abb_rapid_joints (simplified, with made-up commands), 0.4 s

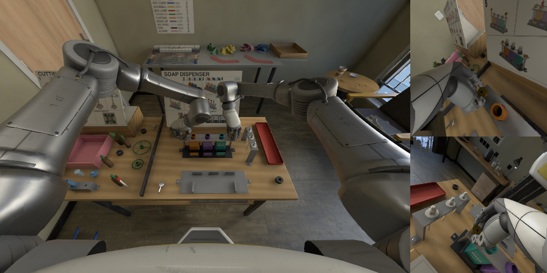R joints 81 31 -96 54 -66 102 19, 599 -143 140, 0 0 -100, -96 -27 0, 19, tips 16 33 134, 26 69 135, 7 68 135, -11 43 71. L joints 93 30 -107 85 -101 89 -32, 590 120 139, -1 1 -100, -29 -96 0, 12, tips 16 -36 133, 26 -71 136, 6 -57 131, -11 -46 61. Torso joints 797. Base. Head 0 50. Camera 130 1 691, 64 0 -77, 0 -100 0
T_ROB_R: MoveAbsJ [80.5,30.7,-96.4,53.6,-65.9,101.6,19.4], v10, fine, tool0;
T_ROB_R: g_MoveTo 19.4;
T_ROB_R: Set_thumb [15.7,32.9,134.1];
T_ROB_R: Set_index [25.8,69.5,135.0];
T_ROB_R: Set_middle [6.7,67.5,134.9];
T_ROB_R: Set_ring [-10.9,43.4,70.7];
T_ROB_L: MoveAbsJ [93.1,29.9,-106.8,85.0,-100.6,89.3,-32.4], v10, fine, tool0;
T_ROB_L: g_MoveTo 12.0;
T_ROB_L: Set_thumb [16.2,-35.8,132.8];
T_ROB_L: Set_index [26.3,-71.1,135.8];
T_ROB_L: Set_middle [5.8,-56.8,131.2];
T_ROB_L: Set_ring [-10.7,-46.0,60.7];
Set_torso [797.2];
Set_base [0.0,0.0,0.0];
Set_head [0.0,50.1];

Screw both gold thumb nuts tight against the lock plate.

T_ROB_R: MoveAbsJ [77.2,33.9,-92.8,53.0,-59.0,97.3,36.0], v40, fine, tool0;
T_ROB_R: g_MoveTo 1.5;
T_ROB_R: Set_thumb [19.6,66.9,120.0];
T_ROB_R: Set_index [22.8,52.5,130.1];
T_ROB_R: Set_middle [5.5,52.0,128.2];
T_ROB_R: Set_ring [-10.9,43.8,66.0];
T_ROB_L: MoveAbsJ [93.1,29.9,-106.6,83.9,-100.8,88.9,-32.9], v20, fine, tool0;
T_ROB_L: g_MoveTo 0.1;
T_ROB_L: Set_thumb [19.2,-64.8,119.8];
T_ROB_L: Set_index [23.3,-50.7,128.8];
T_ROB_L: Set_middle [6.1,-52.8,128.5];
T_ROB_L: Set_ring [-10.6,-45.3,61.0];
Set_base [0.1,0.1,0.0];
Set_head [0.1,50.0];
